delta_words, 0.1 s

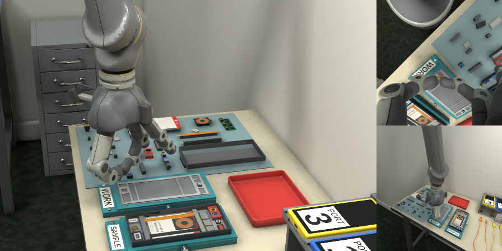R -114 549 929, 0 100 1, 52 0 86, 3, tips 0 -15 158, 30 116 164, 0 11 160, -30 120 161. Base. Camera 590, 1 44 90, 100 -1 0

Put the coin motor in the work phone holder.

R right 6 down 10 near 13 tipaway 0 close 3t500501499i500501500m500498499r500500500 B500500500
